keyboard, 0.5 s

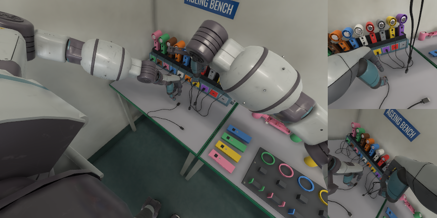R 145 432 467, 5 100 -1, 37 -1 93, 0, tips 24 45 133, 28 61 134, 9 56 79. L 73 632 531, 28 94 -21, -63 2 -77, 12, tips 21 -35 153, 23 -81 155, 9 -55 93. Base. Camera 743, 0 82 57, 100 0 0

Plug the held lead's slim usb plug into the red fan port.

-
